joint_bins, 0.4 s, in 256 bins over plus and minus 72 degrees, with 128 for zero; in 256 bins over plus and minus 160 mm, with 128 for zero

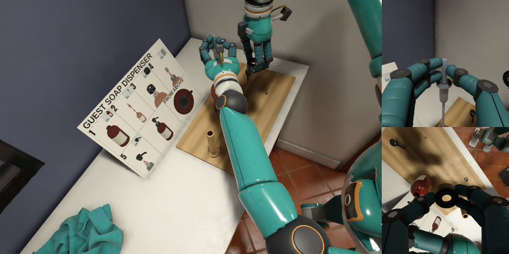R joints -9 116 53 106 121 -105 -77, 348 -384 305, 1 0 -100, -38 93 0, 27, tips 0 -22 145, 12 22 146, -12 22 146. L joints 117 -1 -78 55 -126 -4 -46, 449 -448 333, 13 -99 -1, -99 -13 0, 3, tips 0 9 145, 12 -12 146, -12 -11 146. Torso joints 450. Base. Camera 431 97 765, 16 -51 -84, -98 -3 -17

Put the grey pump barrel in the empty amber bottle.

128 128 128 128 128 128 128 25 128 128 128 128 128 128 128 128 128 120 126 135 130 122 131 119 0 128 128 128 128 128 128 128 128 128 128 128 128 128
